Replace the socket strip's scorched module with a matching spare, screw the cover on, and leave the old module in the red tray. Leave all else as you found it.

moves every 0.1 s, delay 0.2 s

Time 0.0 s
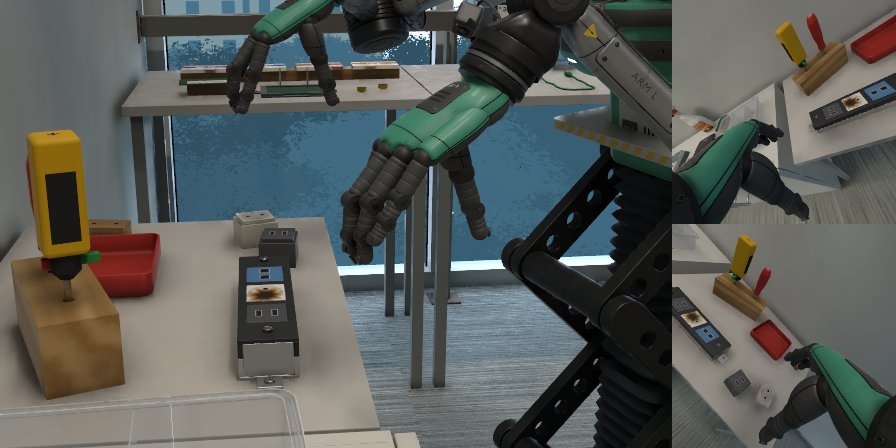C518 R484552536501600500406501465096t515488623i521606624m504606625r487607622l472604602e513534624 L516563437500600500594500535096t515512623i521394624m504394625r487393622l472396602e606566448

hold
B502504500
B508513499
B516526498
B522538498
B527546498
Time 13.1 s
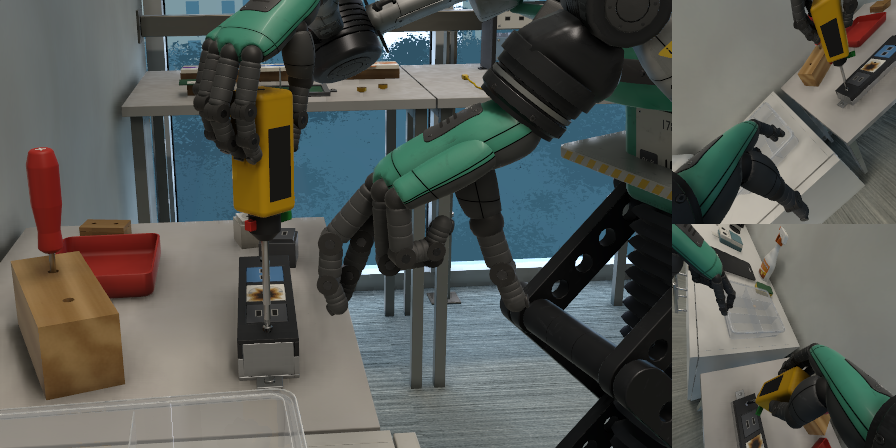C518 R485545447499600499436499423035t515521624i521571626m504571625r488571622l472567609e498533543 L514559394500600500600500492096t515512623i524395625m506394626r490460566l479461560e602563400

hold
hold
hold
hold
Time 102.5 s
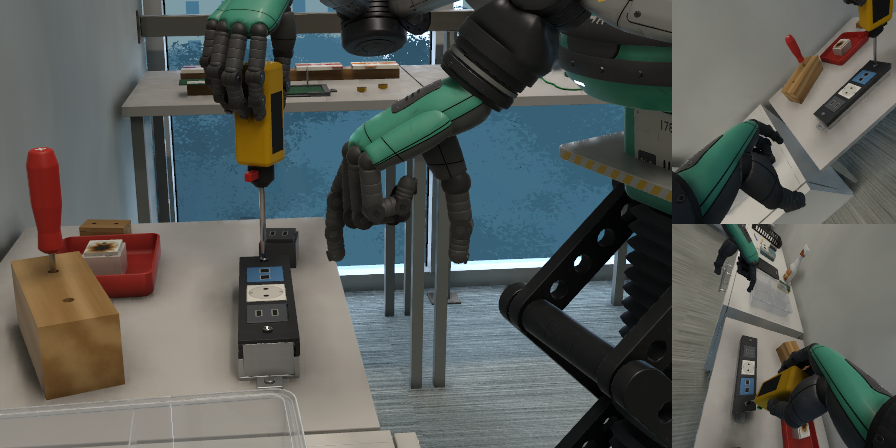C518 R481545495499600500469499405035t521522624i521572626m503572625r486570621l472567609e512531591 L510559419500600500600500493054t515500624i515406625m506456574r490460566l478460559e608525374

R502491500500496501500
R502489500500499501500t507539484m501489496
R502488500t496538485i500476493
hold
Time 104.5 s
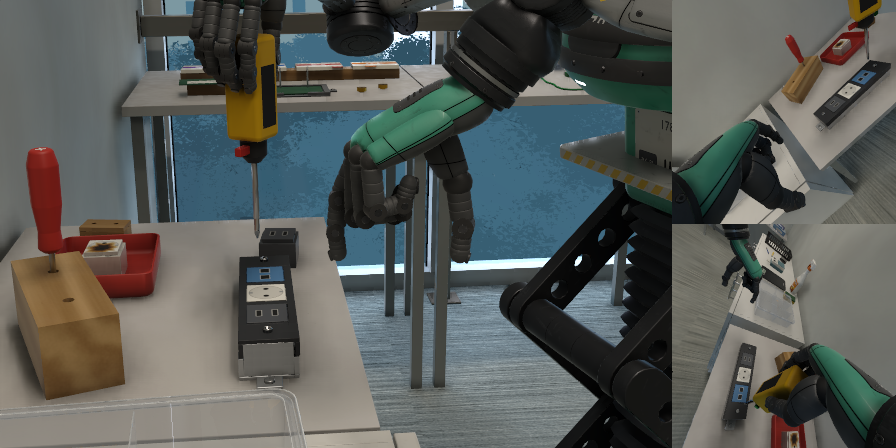C518 R477535488499600500468500405034t523522624i520573626m503571625r487568621l472567609e502529578 L510559419500600500600500493054t515500624i515406625m506456574r490460566l478460559e608525374

R473479460500516501500
R470487462499516501500
R466495464499517501500
R461504467500517501500
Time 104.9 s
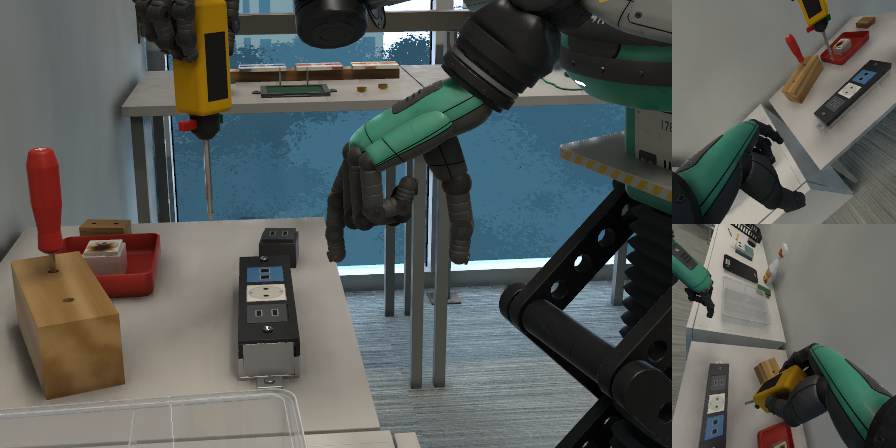C518 R464525468499600500444500417034t523522624i520573626m503571625r487568621l472567609e495522557 L510559418500600500600500493054t515500624i515406625m506456574r490460566l478460559e608525374

R459511470500516502500
R459514472500515502500
R463515476500513501500e502490469
R473511483499510501500e502492477
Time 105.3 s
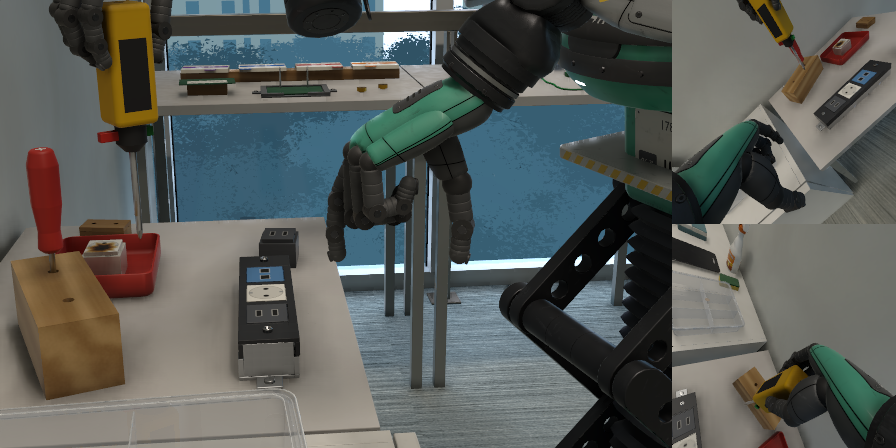C518 R449528455499600501428500431034t523522624i520573626m503571625r487568621l472567609e494517541 L510559418500600500600500493054t515500624i515406625m506456574r490460566l478460559e608525374

R482507490499507502500e502495486
R492503496
R498499499
R500499501
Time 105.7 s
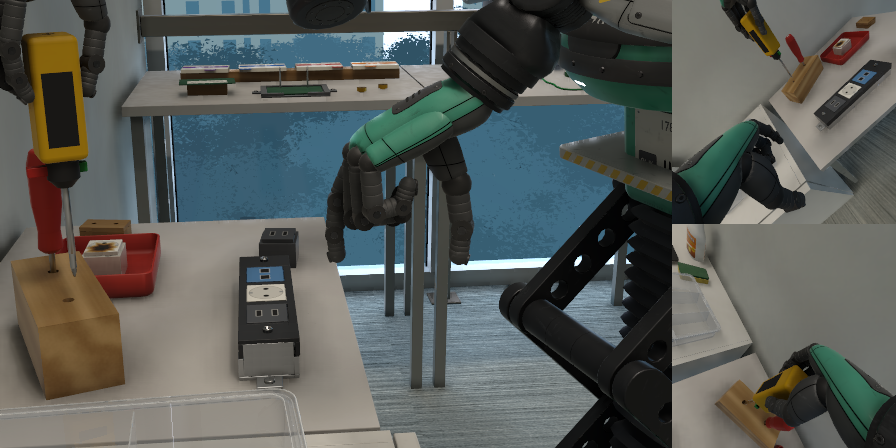C518 R438533448498600501419499442034t523522624i520573626m503571625r487568621l472567609e495514533 L510559418500600500600500493054t515500624i515406625m506456574r490460566l478460559e608525374

Rt499538484i501475492
hold
hold
hold
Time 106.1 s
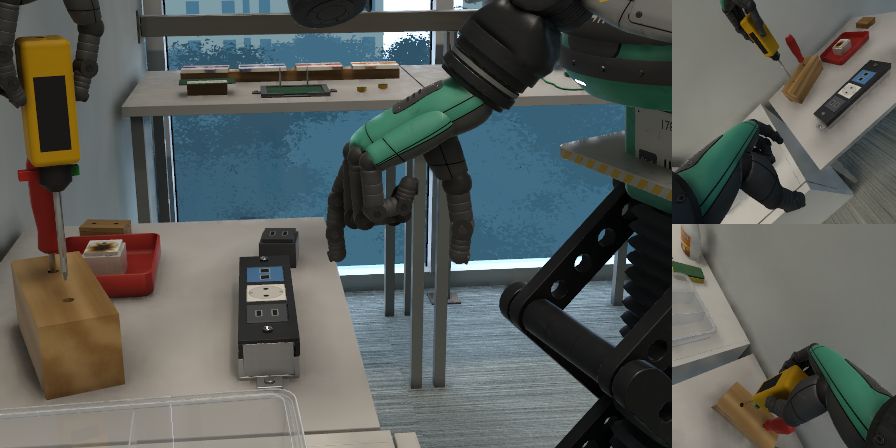C518 R438533448497600500419498441034t523522624i521573626m503571625r487569621l472567609e495515533 L510559418500600500600500493054t515500624i515406625m506456574r490460566l478460559e608525374

hold
R501497500
R501496500
hold
R501498500
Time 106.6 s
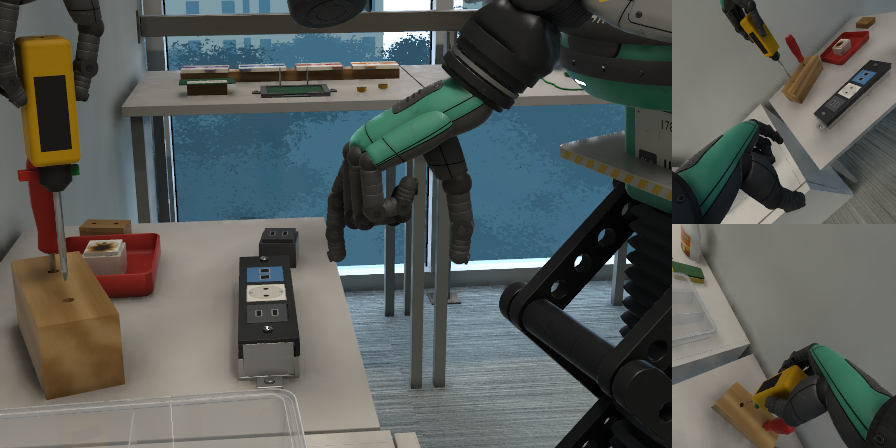C518 R438532448497600500419498441034t523522624i521573626m503571625r487569621l472567609e495514533 L510559418500600500600500493054t515500624i515406625m506456574r490460566l478460559e608525374

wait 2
R501505500501500500500
R501510500
R500512500
R500511500t500538484
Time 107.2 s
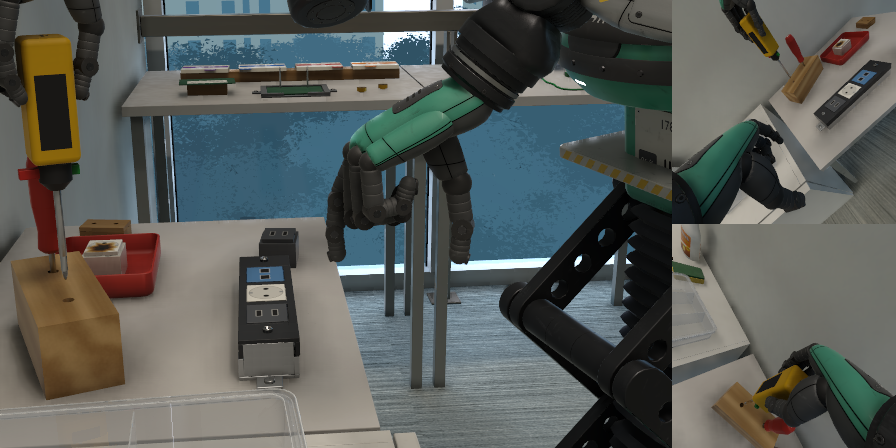C518 R438534448497600501419499441034t523522624i521573626m503571625r487569621l472567609e495516533 L510559418500600500600500493054t515500624i515406625m506456574r490460566l478460559e608525374

R500511500
R501509501
R501505501
R501501500
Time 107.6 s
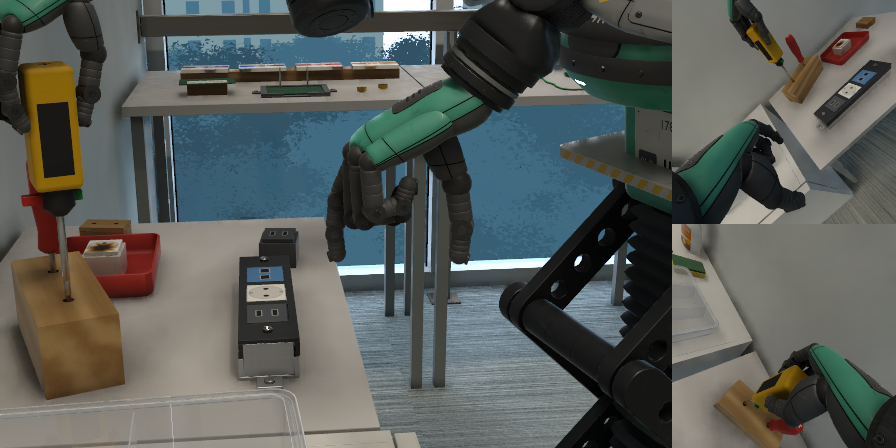C518 R438539448497600501419499441034t523522624i521573626m503571625r487568621l472567609e495518534 L510559418500600500600500493054t515500624i515406625m506456574r490460566l478460559e608525374

hold
hold
R500509500
R500520500
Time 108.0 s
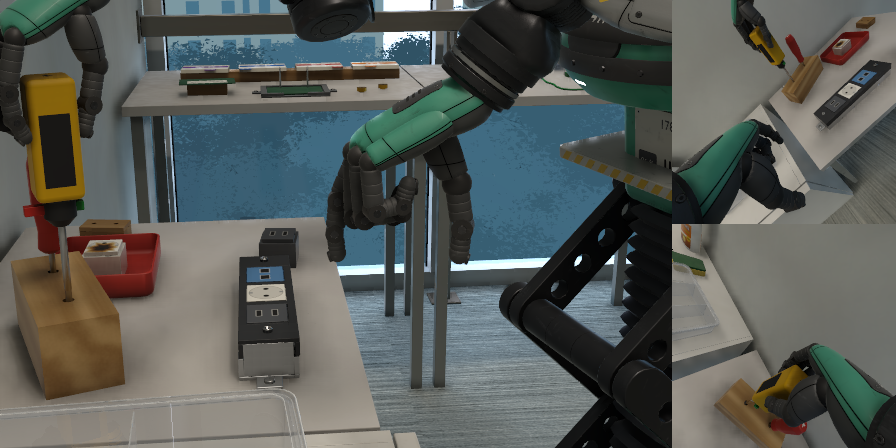C518 R438541448497600501419498441034t524522624i521573626m503571625r487568621l472567609e495519534 L510559418500600500600500493054t515500624i515406625m506456574r490460566l478460559e608525374

R500525501
R501522501
R501517500
R501511500
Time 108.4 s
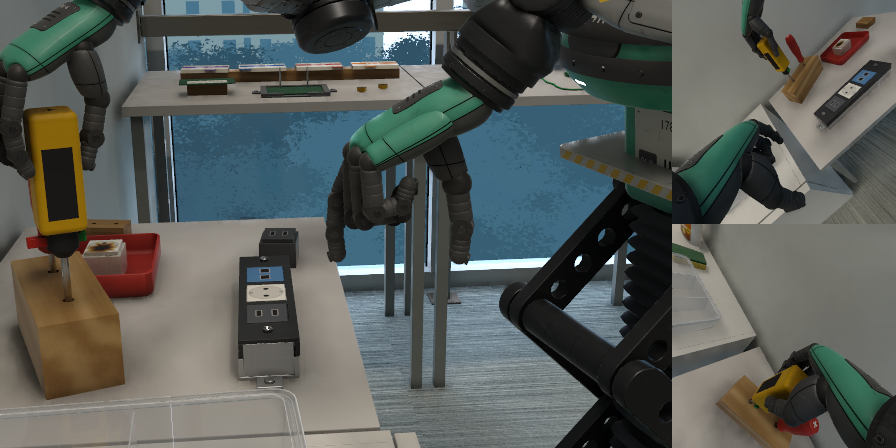C518 R438551448498600501419499442034t524522624i521573626m503571625r487568621l472567609e496524535 L510559418500600500600500493054t515500624i515406625m506456574r490460566l478460559e608525374

R501505500
hold
hold
R500501500t500529491i499481495m501491497
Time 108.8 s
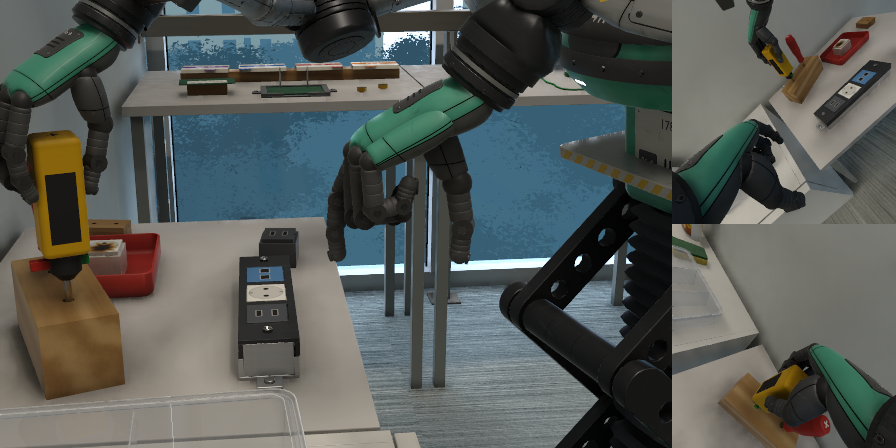C518 R438554448497600501419498441034t524522624i521573626m503571625r487568621l472567609e497525536 L510559419500600500600500493054t515500624i515406625m506456574r490460566l478460559e608525374

Rt500510498i499493499m500497499r500499500
Rt500499500i500501500m500501500r500501500l500501500
Rt499499500i501501500m500502500r500502500l500502500
Rt499499500i501502500m500502500r500503500l500503500
Rt499499500i500502500m500502500r500503500l500503500
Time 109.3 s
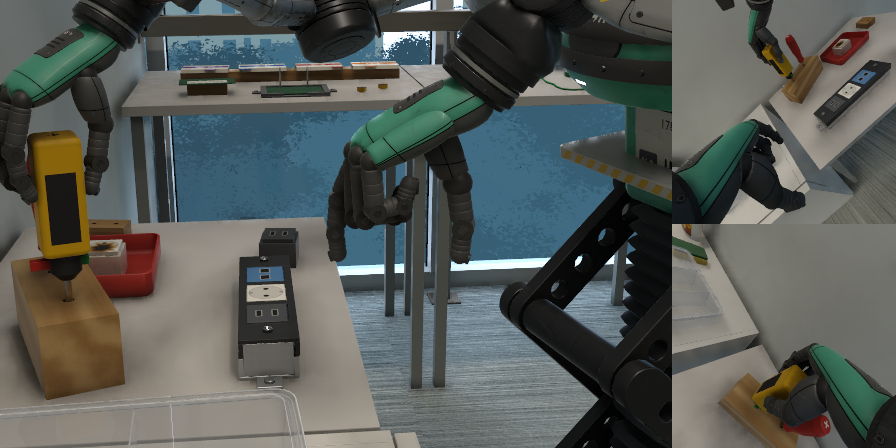C518 R438554448497600501419498441038t524520624i521575626m503572625r487569621l472568609e497525535 L510559418500600500600500493054t515500624i515406625m506456574r490460566l478460559e608525374

Rt498494500i500505500m500505500r500506500l500507500
Rt495489500i500509500m500510500r500511500l500515500
Rt494488500i500512500m500513500r500514501l500517500
Rt494492500i500507500m501508500
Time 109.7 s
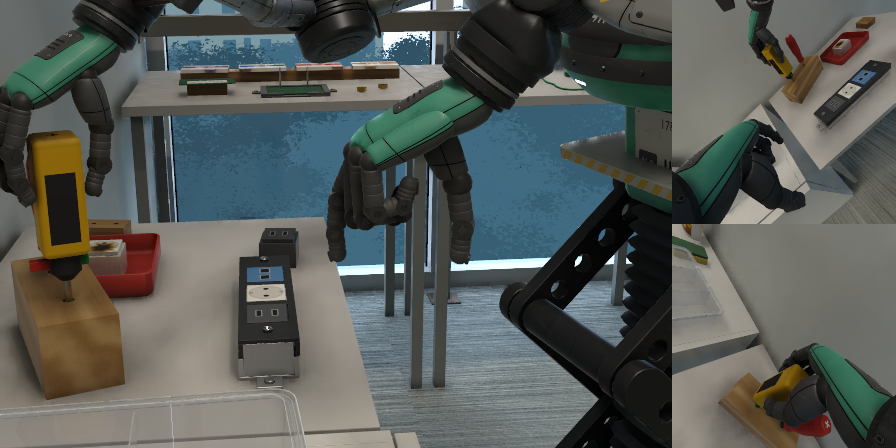C518 R438554448497600501419499441046t523517624i521579626m503576625r487574621l472574609e497526535 L510559418500600500600500493054t515500624i515406625m506456574r490460566l478460559e608525374

Rt496497500i500501500l501505500
hold
R500498501
R500493501t499500500
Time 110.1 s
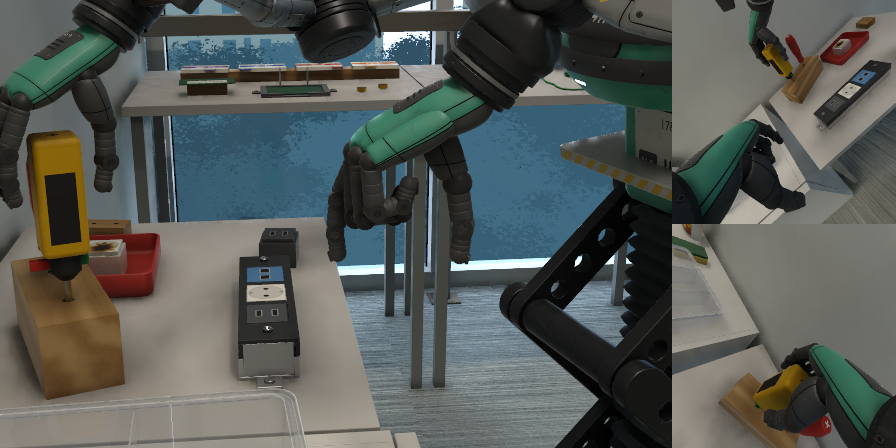C518 R438554448497600501419499441064t516507624i521587626m504586626r487587622l472589609e497525535 L510559418500600500600500493054t515500624i515406625m506456574r490460566l478460559e608525374

R500485500i500501500m500501500r501501500
R500473499
R502464500t500499500l500501500
R508461500e496481499
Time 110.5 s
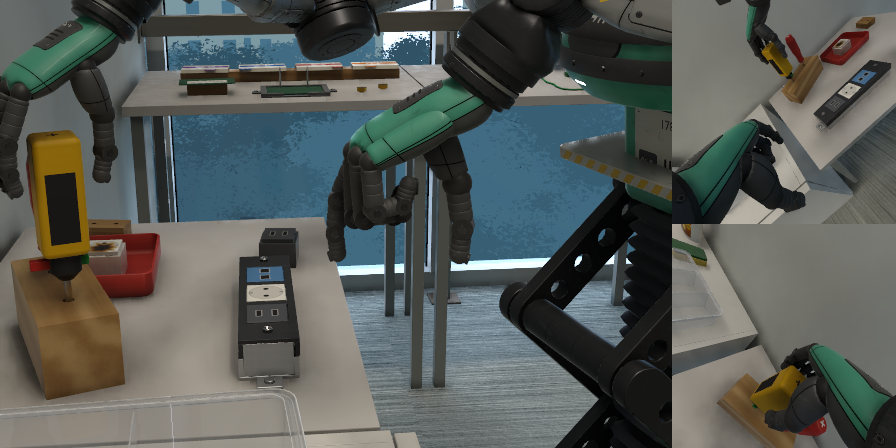C518 R438550448497600501419499441065t515507624i521587626m504587626r487587622l473589609e496523535 L510559419500600500600500493054t515500624i515406625m506456574r490460566l478460559e608525374

R515465501
R527474503
R538482503
R541487504
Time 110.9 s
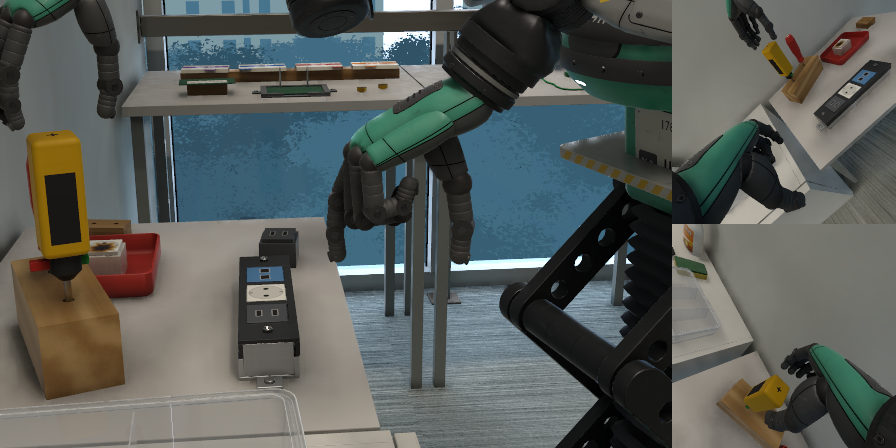C518 R443534448497600501419498441066t515506624i521587626m504587625r488587622l473589609e495517536 L510559418500600500600500493054t515500624i515406625m506456574r490460566l478460559e608525374

R539489503
R529492503
R519494501
R509497500
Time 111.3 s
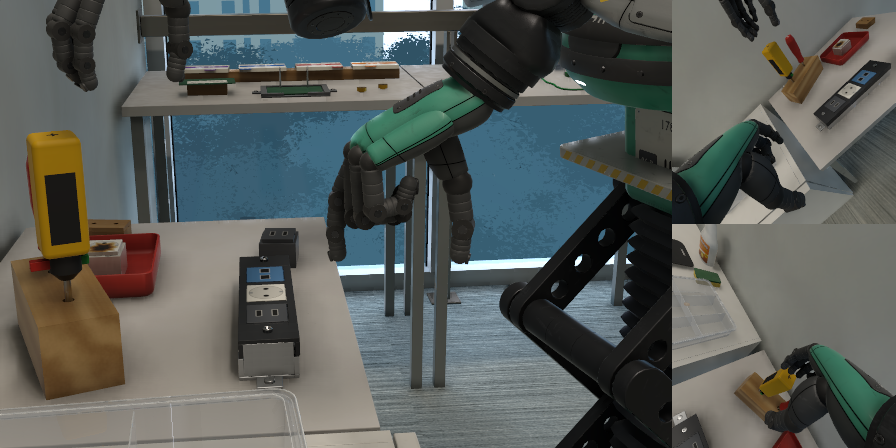C518 R461528450497600501419498442066t515506624i521587626m504587625r488587622l473589609e494519539 L511559419500600500600500493054t515500624i515406625m506456574r490460566l478460559e608525374

R503499500
hold
hold
hold
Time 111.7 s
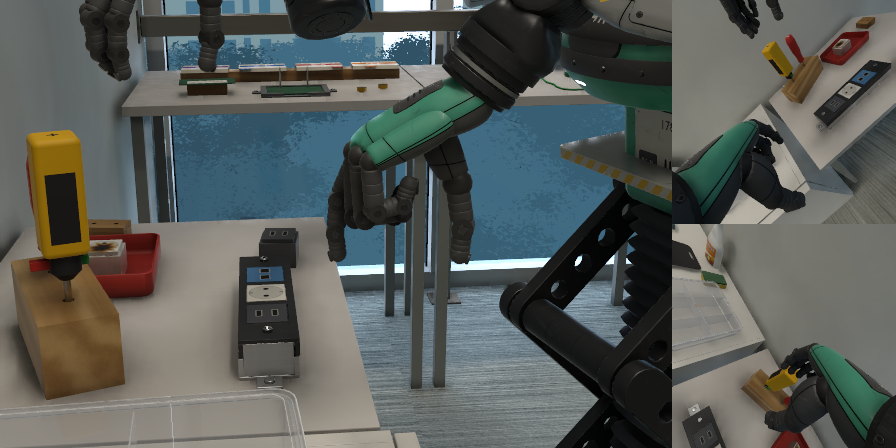C518 R463528450497600502419499441066t515506624i521587626m504587625r488587622l473589609e494519539 L510559418500600500600500493054t515500624i515406625m506456574r490460566l478460559e608525374

hold
hold
R500500500
hold
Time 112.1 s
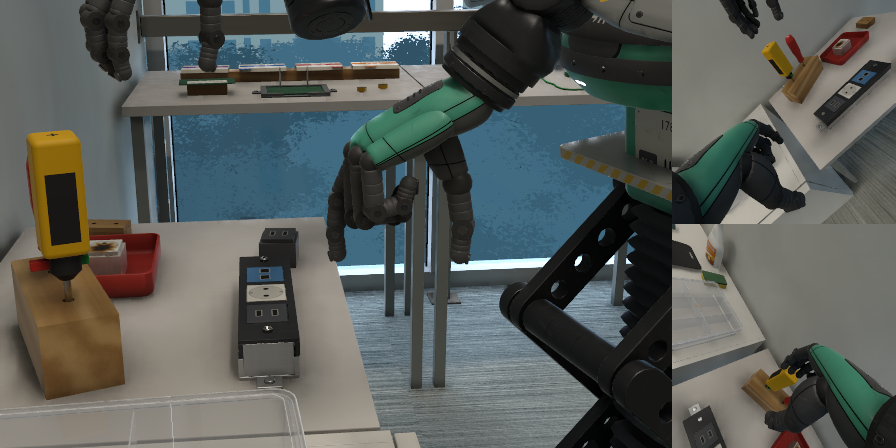C518 R463528450497600502419499441066t515506624i521587626m504587625r488587622l473589609e494519539 L510559418500600500600500493054t515500624i515406625m506456574r490460566l478460559e608525374

R500500500
hold
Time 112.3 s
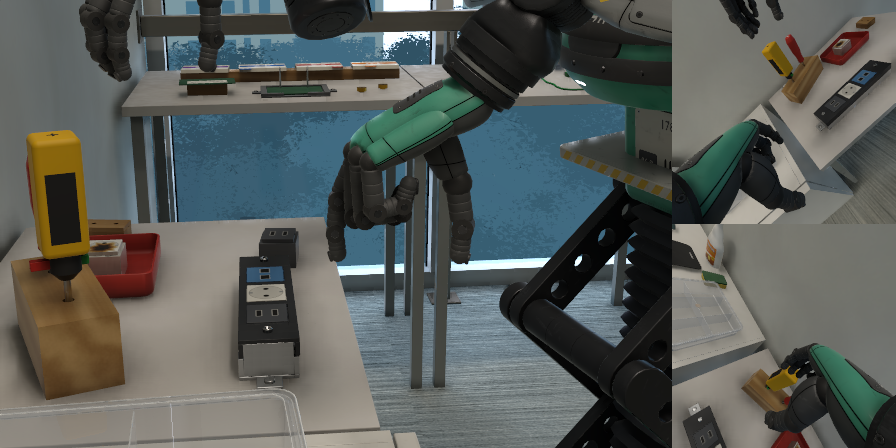C518 R463528450497600502419499441066t515506624i521587626m504587625r488587622l473589609e494519539 L510559418500600500600500493054t515500624i515406625m506456574r490460566l478460559e608525374

hold
hold
hold
hold
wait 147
done
